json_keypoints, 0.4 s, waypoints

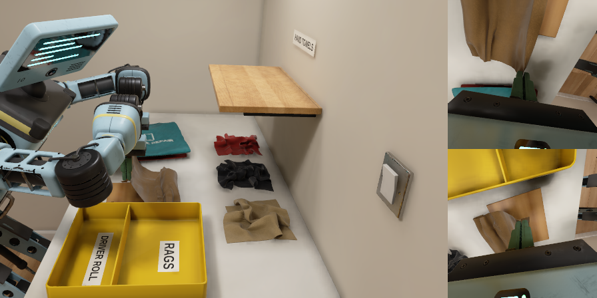R 421 -116 103, -1 0 -100, -100 1 1, 1. L 417 96 100, -1 1 -100, -100 0 1, 2. Base. Camera 562 -1191 661, 12 91 -40, 99 -11 5
{"right": {"points": [422.5, -116.2, 223.4, 432.2, -116.1, 103.3, 410.7, -115.9, 103.5]}, "left": {"points": [418.1, 94.8, 219.6, 406.2, 95.7, 99.7, 428.2, 95.7, 99.5]}, "base": [0.0, 0.0, 0.000]}

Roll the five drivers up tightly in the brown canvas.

{"right": {"points": [459.4, -116.6, 251.3, 470.6, -116.4, 131.2, 446.4, -116.3, 131.4]}, "left": {"points": [450.7, 94.0, 246.4, 442.0, 95.0, 126.1, 466.4, 95.0, 126.8]}, "base": [-0.2, 0.0, 0.000]}
